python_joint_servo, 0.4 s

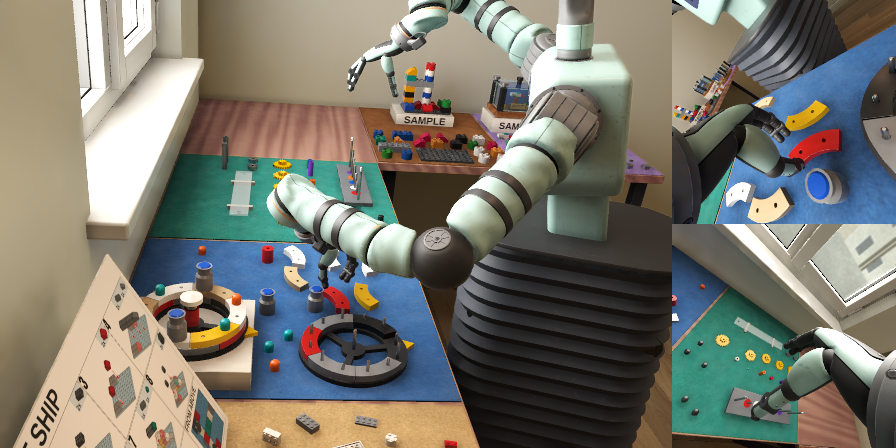R joints 110 65 -75 130 -138 103 -121, 447 -107 1056, 0 0 -100, 100 0 0, 81, tips 13 -10 103, 18 89 104, 3 90 105. L joints 34 57 -28 95 137 -116 -55, 404 278 792, 0 0 -100, 58 82 0, 35, tips 12 -15 104, 17 -63 105, 4 -63 105. Torso joints 210. Base. Camera 161 1348 1428, 21 -88 -43, -96 -26 8
right.servo_j([1.914, 1.141, -1.314, 2.267, -2.410, 1.790, -2.113])
right.gripper.move(0.081)
right.move_thumb(0.013, -0.010, 0.103)
right.move_index(0.018, 0.089, 0.104)
right.move_middle(0.003, 0.090, 0.105)
left.servo_j([0.599, 0.995, -0.490, 1.660, 2.388, -2.027, -0.963])
left.gripper.move(0.035)
left.move_thumb(0.012, -0.015, 0.104)
left.move_index(0.017, -0.063, 0.105)
left.move_middle(0.004, -0.063, 0.105)
torso.move(0.210)
base.move(0.000, 0.000, 0.000)

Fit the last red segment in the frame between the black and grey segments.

left.servo_j([0.594, 0.989, -0.489, 1.651, 2.380, -2.026, -0.974])
left.move_thumb(0.013, -0.015, 0.104)
left.move_middle(0.004, -0.062, 0.105)
